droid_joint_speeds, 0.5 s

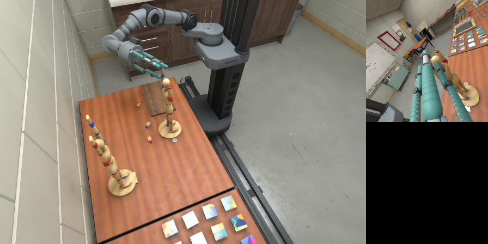R joints 29 -53 59 52 46 120 -155, 498 373 374, -51 86 -1, 86 51 5, 43. Torso joints 692. Base. Camera 666 1048 920, -23 -56 -79, -93 37 0

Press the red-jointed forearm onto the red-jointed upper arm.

[0.00, 0.09, 0.03, -0.09, -0.12, 0.13, 0.00, 0.66, 0.000, 0.000, 0.000, 0.000]
